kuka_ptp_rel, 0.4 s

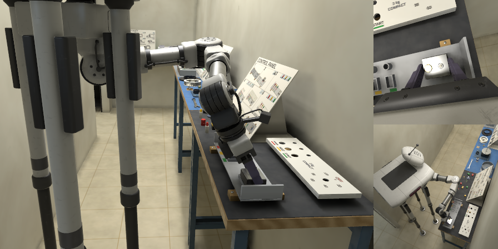R joints 57 98 99 115 115 85 -106, 104 -512 48, 17 -45 -87, -93 -36 0, 59. Torso joints 607. Base. Camera -611 -528 405, 91 25 -32, 27 -96 3

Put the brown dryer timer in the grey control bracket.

PTP_REL {A1 -0.02, A2 0.14, A3 -0.24, A4 0.18, A5 -0.19, A6 0.17, A7 -0.13}
GRIP(74.1)
